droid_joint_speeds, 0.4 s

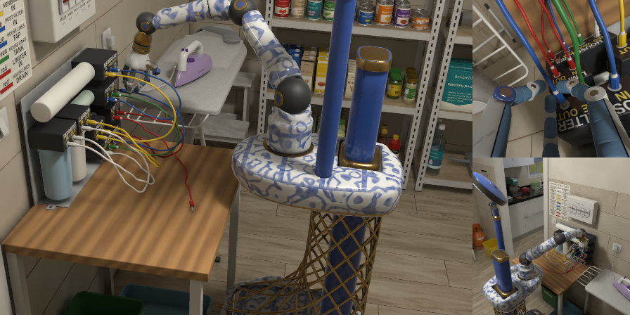R joints 51 52 56 77 134 -58 155, 641 -186 224, 26 -1 -97, 81 55 21, 17, tips 0 -17 147, 14 8 146, -14 7 146. Torso joints 582. Base. Camera -54 1747 1075, 14 -87 -48, -98 -18 4

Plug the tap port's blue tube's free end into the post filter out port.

[0.15, -0.08, 0.04, 0.24, -0.03, 0.29, 0.06, 0.84, 0.000, 0.004, 0.000, 0.003, 0.001, 0.000, 0.003, -0.002, 0.001, 0.000, 0.000, 0.000, 0.000]
